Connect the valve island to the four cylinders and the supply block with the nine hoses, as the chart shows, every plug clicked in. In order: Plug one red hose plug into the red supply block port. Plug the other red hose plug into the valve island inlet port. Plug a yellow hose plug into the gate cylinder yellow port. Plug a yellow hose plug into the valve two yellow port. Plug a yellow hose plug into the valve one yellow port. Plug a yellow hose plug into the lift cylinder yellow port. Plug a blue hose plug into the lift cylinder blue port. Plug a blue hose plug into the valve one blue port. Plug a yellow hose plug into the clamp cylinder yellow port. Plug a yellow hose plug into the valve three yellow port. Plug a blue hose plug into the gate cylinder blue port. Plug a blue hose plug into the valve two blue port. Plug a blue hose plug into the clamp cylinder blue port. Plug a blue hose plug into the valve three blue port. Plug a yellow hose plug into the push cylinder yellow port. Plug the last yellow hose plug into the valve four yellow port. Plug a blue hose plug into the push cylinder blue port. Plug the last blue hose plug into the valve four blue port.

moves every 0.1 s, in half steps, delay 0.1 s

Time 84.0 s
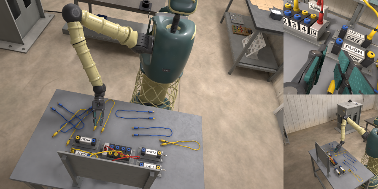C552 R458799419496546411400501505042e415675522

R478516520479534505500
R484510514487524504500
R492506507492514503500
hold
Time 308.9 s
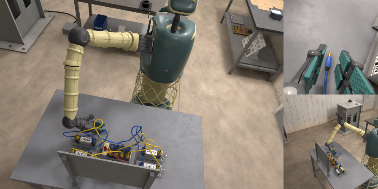C552 R465804411573566519525500403041e433680484

R502488501
hold
hold
hold
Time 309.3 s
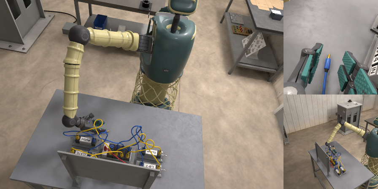C552 R465802411573566519525500403043e433679484

hold
hold
hold
hold
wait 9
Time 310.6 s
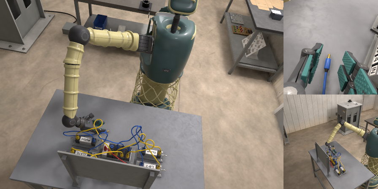C552 R465802411573566519525500403043e433679484

R514510503499498502489
R524520505499496506500
R525520504498496508500
R521516504497496505500e506500492
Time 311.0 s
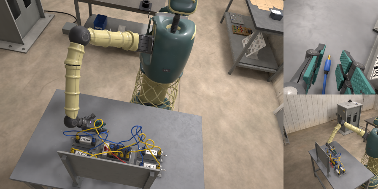C552 R468805412571567520527501404032e434678483

R512524504e499510493
R504530502e496518489
R501526498e498516490
R503516499e499510493
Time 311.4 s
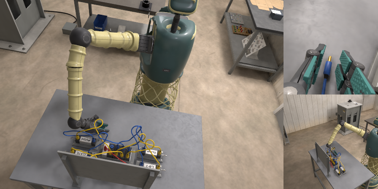C552 R470811412569569521528500404032e435681480

R504506502e499504497
Re500502500
R499500502
hold
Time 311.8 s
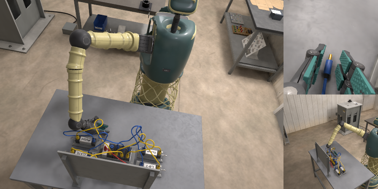C552 R470812412569569521528500404032e435682480

hold
hold
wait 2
R502504501500500500497
R502508501499500502476
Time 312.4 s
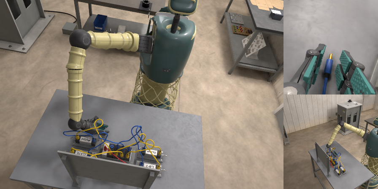C552 R470812412569569520528500404032e435682480

hold
R500500500500500500500
hold
hold
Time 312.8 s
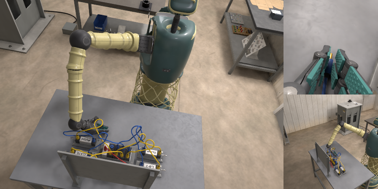C552 R470813412569569521529500404014e435682479

hold
R502468501501500503500
R502438510499496506500
R504446545492484525500
R506474577484472546500
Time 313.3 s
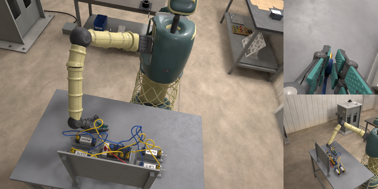C552 R470807413567571521529500404014e436677482

R512488569479466554500e599380516
R518488540474462556500
R525482504471460553500
R530472477469460549500
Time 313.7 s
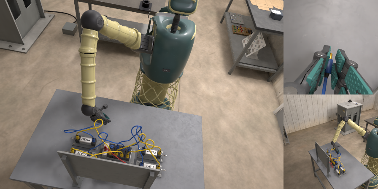C552 R473803426527595518554500416014e463648485

R531468455464458545500
R531466439460456540500
R529466429457456537500
R526466421453454535500
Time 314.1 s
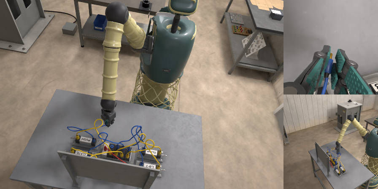C552 R479796416494600493578501437014e495636482

R526466417450454528500
R524466413450454524500
R518470420453458517500
R517474426458464512500
